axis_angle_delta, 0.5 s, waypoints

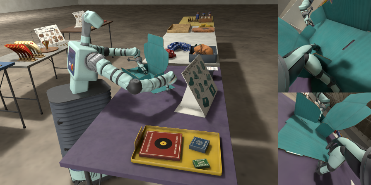R 558 -313 14, 14 27 -95, 44 84 31, 28, tips 13 11 91, 13 67 91, 5 37 62. L 563 100 -2, 2 -2 -100, -8 100 -2, 81, tips 14 31 89, 17 -111 90, 4 -110 91. Base. Camera -257 -1576 698, 38 82 -43, 89 -45 -6

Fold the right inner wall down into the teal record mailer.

right position: 0.1 1.1 -0.9; rotation: -0.92 0.20 -0.34 0.1; gripper: 2.8; thumb: 0.0 0.0 -0.1; index: 0.0 0.1 0.0; middle: 0.0 0.0 0.0
left position: 0.0 0.2 -1.0; rotation: 0.70 0.71 0.00 1.4; thumb: 0.2 -0.1 0.1; index: 0.0 0.0 0.0; middle: 0.2 1.2 0.6
base: 0.0 0.0 0.0
